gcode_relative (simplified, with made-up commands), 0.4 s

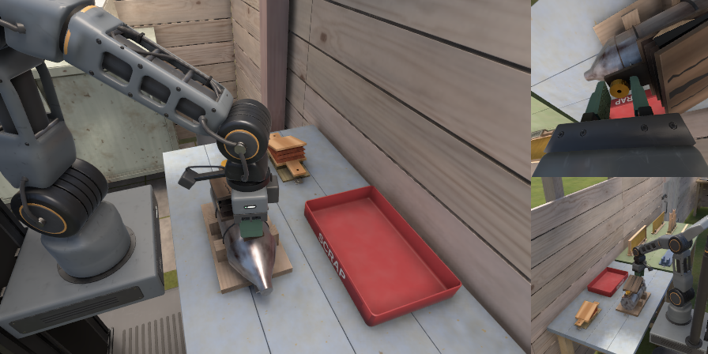R 375 -144 162, 0 0 -100, 24 97 0, 33. Camera 290 -488 564, 24 73 -64, 95 -32 -1

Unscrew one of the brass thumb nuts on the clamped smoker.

G91 G1 X0.0 Y0.0 Z0.1 A0.1 B-0.5 C-47.5 S33.2
